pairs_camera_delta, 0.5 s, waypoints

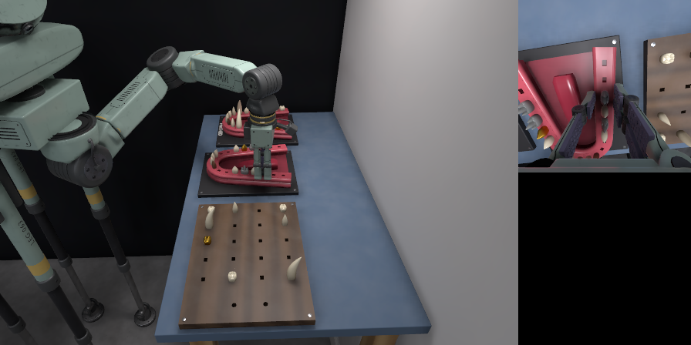R 12 -9 916, 2 80 59, -12 59 -80, 30. Camera 584, -1 -80 -59

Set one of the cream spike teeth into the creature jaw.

position x=-2 y=-29 z=-24 rotation rx=+0.1 ry=+0.9 rz=+0.9
